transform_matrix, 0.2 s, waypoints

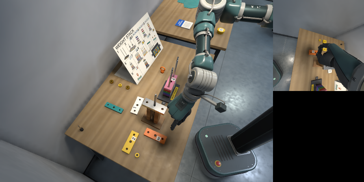R 527 -15 236, -25 -17 -95, 85 42 -30, 0, tips 32 78 94, 29 110 121, 5 40 64, -10 37 59, -22 37 55. Base. Camera 739 250 868, -6 -56 -82, -99 16 -4
matrix: -0.455 0.855 -0.250 0.527 0.890 0.424 -0.168 -0.015 -0.037 -0.299 -0.953 0.236; gripper: 0.000; thumb: 0.032 0.078 0.094; index: 0.029 0.110 0.121; middle: 0.005 0.040 0.064; ring: -0.010 0.037 0.059; little: -0.022 0.037 0.055
base: 0.000 0.000 0.000

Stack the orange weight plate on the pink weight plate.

matrix: -0.133 0.930 -0.342 0.530 0.991 0.117 -0.069 0.000 -0.024 -0.348 -0.937 0.196; thumb: 0.032 0.078 0.095; index: 0.028 0.109 0.121; little: -0.022 0.037 0.054
